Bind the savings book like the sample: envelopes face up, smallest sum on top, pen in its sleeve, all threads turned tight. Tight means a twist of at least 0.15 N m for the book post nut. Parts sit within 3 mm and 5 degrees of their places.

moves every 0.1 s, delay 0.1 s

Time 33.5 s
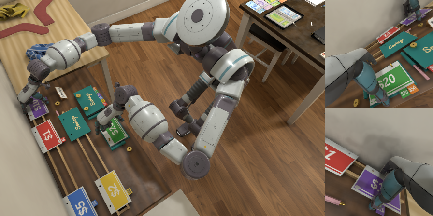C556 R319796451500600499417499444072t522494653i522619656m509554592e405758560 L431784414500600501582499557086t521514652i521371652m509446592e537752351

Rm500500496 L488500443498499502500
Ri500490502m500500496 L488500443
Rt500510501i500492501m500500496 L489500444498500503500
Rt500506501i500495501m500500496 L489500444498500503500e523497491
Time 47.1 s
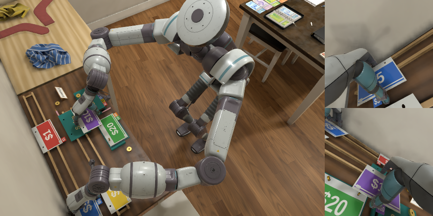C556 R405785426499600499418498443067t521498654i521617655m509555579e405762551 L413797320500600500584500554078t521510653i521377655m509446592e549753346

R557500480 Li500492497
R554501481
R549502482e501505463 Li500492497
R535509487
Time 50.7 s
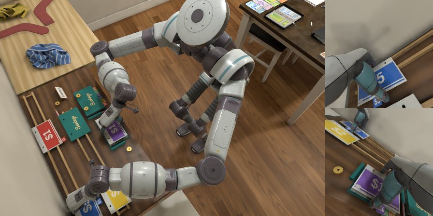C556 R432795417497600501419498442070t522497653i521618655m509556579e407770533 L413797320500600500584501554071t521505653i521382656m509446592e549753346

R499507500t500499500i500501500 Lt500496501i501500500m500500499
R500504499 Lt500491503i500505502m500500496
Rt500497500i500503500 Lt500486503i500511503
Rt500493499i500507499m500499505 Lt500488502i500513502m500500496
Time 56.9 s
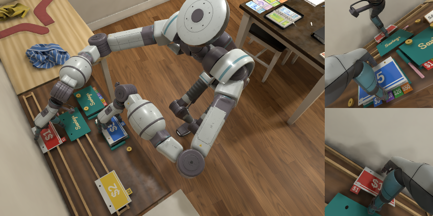C556 R353789408488599491421485440084t521486652i521628653m509554592e404761540 L430793420501600497582501558069t521503654i522382656m509445579e530757355

Lt501500500i499500500
L499503499t500500501i499499500
Lt500501501
Lt500501500i500498500
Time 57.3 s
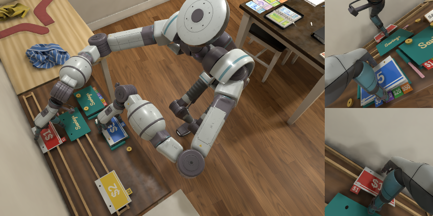C556 R353789408488599491421485440084t521486652i521628653m509554592e404761540 L430794420501600497582501558073t522506654i521382656m509445579e530757355

Lt500505498i500493498m500500502
L500501500t500508498i501490497m500501507
Lm500500507
L500500500m500500508
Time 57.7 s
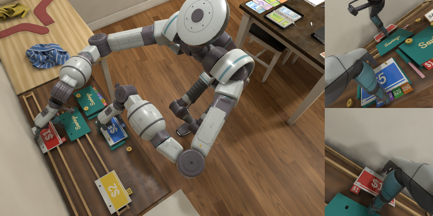C556 R353789408488599491421485440084t521486652i521628653m509554592e404761540 L430795420501600497582501558084t522513652i522372653m509445584e531758355

L500492500m500500507
L500482500m500501506e497488499
L502474492e502482495
L504472479t499500500m500500502
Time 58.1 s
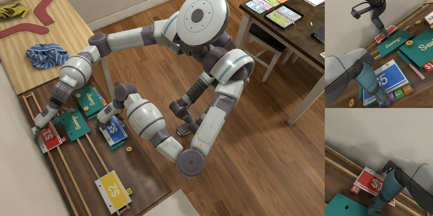C556 R353789409488599491421485440084t521486652i521628653m509554592e404761540 L430787418501600496582501558085t522514652i522371653m509446592e530754355

L506480462
L507490449501500500500
R501500500 L508499443e543497480
L508501442e544496481
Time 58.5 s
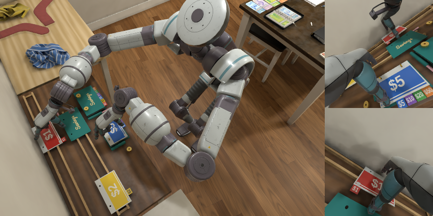C556 R353789408488599491421485440084t521486652i521628653m509554592e404761540 L433784401502600497582500558085t521514652i522371653m509446593e543751348

L508500443e543496483
L508500443501500501500e542499486
L508500442e538498489
L508500442e537497490
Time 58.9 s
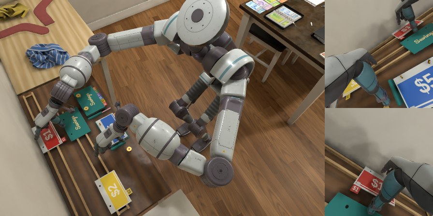C556 R353789409488599491421485440084t521486652i521628653m509554592e404761540 L437784378501600498582500557085t521514652i522371653m509446593e560750343

L508500443
L508501443500501501500
L508501443
L508501442e526496496
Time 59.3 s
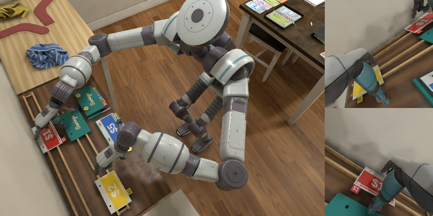C556 R353789409488599491421485440084t521486652i521628653m509554592e404761540 L441784356501600499582500557085t521514652i522371653m509446593e572749341

L507505447
L507512455
L505518468
L503520480500500500500
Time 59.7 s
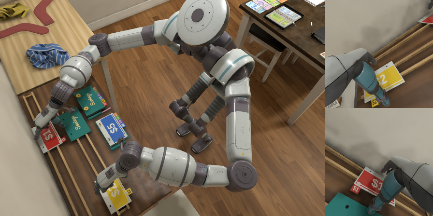C556 R353789409488599491421485440084t521486652i521628653m509554592e405761540 L444788337500600499582500557085t521514652i522371653m509446593e579749340

L501515491
hold
hold
L500500501
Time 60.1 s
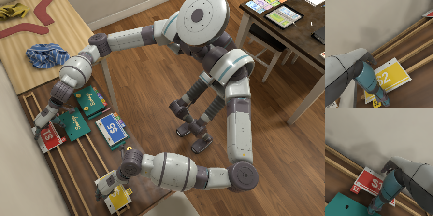C556 R353789409488599491421485440084t521486652i521628653m509554592e405761540 L444791335500600499582500557085t521514652i522371653m509446593e580751340

hold
hold
L499501501
hold
hold
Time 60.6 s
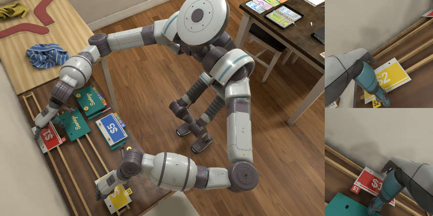C556 R353789409488599491421485440084t521486652i521628653m509554592e405761540 L444792335500600499582500557085t521514652i522371653m509446593e580751340

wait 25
Rt500505501i500499500 L500506499t500499500i499505501
Rt500509501i500496501 L500512499501500500500t500496501i500511502
Rt500511501i500493501 L500514499t500493501
R500501499t500511501i500494500 L499510499t500491501i500507501
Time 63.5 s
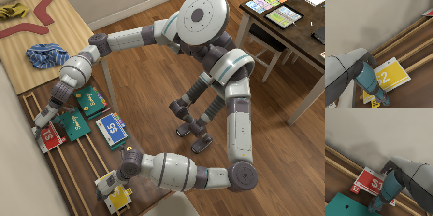C556 R353789409488599491421485440074t521493653i521621655m509554592e405761540 L444795335501600500582500557078t522511652i522379654m509446593e580753341

Rt500511500i500494499 L499505500t500490501i500505500
R500501500t500506500i500497498 Lt500494500i500505500
Rt500505500 Lt500497501i500502501
Ri500502499 Lt500492502i500508502m500500497
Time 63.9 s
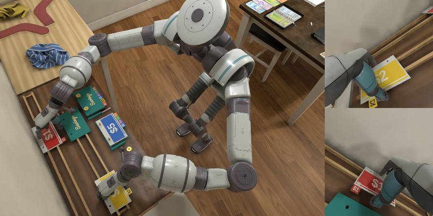C556 R353789408488599491421485440058t521504653i522611655m509554592e405761540 L444797335500600500582500557069t522504653i522383654m509446593e580753341

Rt500502500i500498500 Lt500486502i501515502m500501496
R500501500500501500500t500502500i500498500 Lt500484501i501516501
Rt500506500i500493500m500500498 Lm500500496
R500502500t500501500i500499500m500500501 L500499500t500485502m500500496e501496499
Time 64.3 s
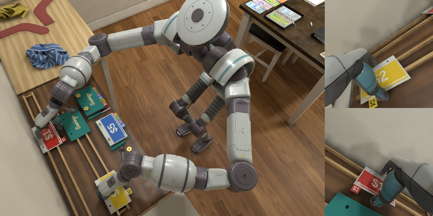C556 R353789409488599491421485441055t522507653i522610655m509554592e405762540 L444797335500600500582500557067t521503653i522384655m509447589e580753341

R500507500t500502500i500498500m500500501 L501491500m500500496
R500514500t500497500i500502500 L501482502m500500496
R500515500 L500472509
R500511500 L500470519m500500496
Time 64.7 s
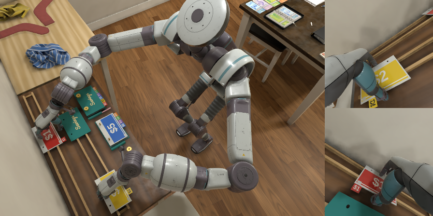C556 R353793408488599491421485441053t522508653i522609655m509554593e405764540 L444792335500600500582500557067t521503654i522385655m509446584e580751340

R502506502 L497478535e489493500
R504503503 L495491548m500499497e485497501
R506502505 L493500556e480501502
R507502506i500498500 L492501557e477502503
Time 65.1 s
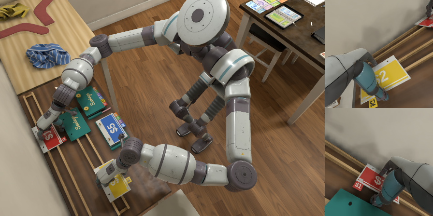C556 R354795409488599491421484441055t522507653i521611655m509554593e405765542 L443785350500600500582500557068t521503654i522385655m509446580e575749340

R507502506 L492500556t501484501m500499499e473503505
R506501505i500497500 L492499557e471503506
R503496503i500497500 L493500556e468503507
R500491500501500499500i500497500 L492501557e466503508
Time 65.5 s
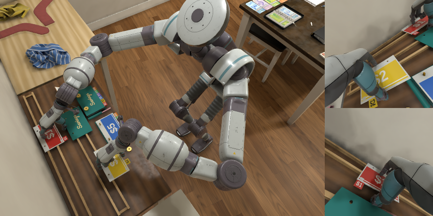C556 R357795411487599491421484441055t521507653i521610655m509554593e405765544 L439785373500600500582500557068t521503653i522384655m509444579e564750342

R492490495503500496500 L492500556e464503510
R486492491505500493500i500501500 L492499557500499500500e461503512
R483497489506500491500 L493500556e460503514
R484498490505500493500 L493501556e459503516
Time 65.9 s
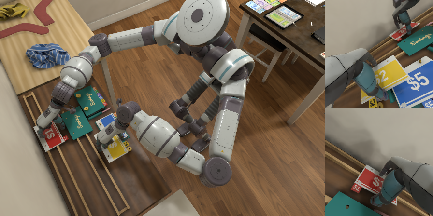C556 R354792409494600496420492441054t522507653i521608655m509554593e404761536 L435785396500600499582501558068t521503653i522384655m509444579e548752346

R489498494503500496500 L493501552e461503517
L494502547e465504517
R500499500500500500500 L496507532
L498513518
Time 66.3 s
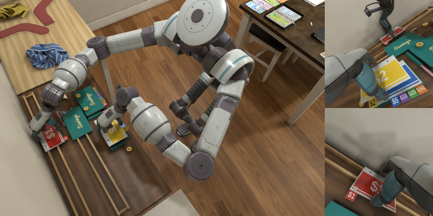C556 R350791407500600499420499440055t522507653i521609655m509554593e404759532 L432785416500600499582501558068t521503653i522384655m509444579e534753352

R500501500 L500512505
L500505501
hold
hold
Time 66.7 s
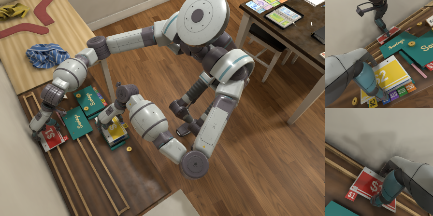C556 R350791407499600499420499440055t522507653i521609655m509554593e404759532 L432789418500600499582500558068t521503653i522384655m509444579e534755353

hold
hold
hold
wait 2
Rt500497500i500504500 L500502499500500499500
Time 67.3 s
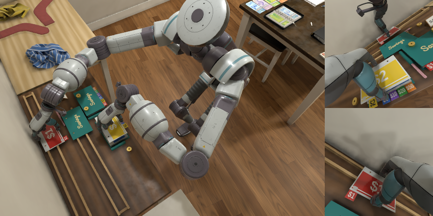C556 R350791407499600499420499440055t522507653i521609655m509554593e404759532 L432789418500600499582500558068t521503653i522384655m509444579e534755353

Rt500493500i500507500 L499504498
Rt500490500i500510500 L499506499500499499500
R499501500t500490500i500509500 L500505500
L500504500
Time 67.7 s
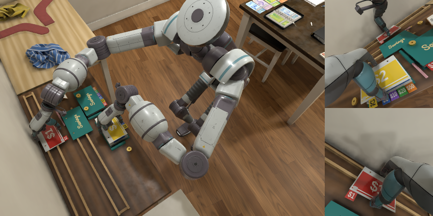C556 R350791407499600499420499440070t521496653i521620655m509554593e404759532 L432791418501600500581499558068t521503653i522384655m509444579e534756353

R500501500500499500500 L500504500
Ri500502500 L500505500
R499501500 L500505500
R499505500
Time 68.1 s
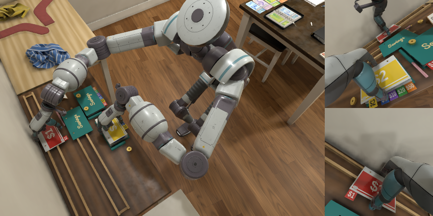C556 R350792407499600499420499440073t521494653i521621655m509554593e404759532 L431792418501600499581499558068t521503653i522384655m509444579e534757353

R500509500i500502499
R500512500
R500511500i500503499
R500507500i500503499
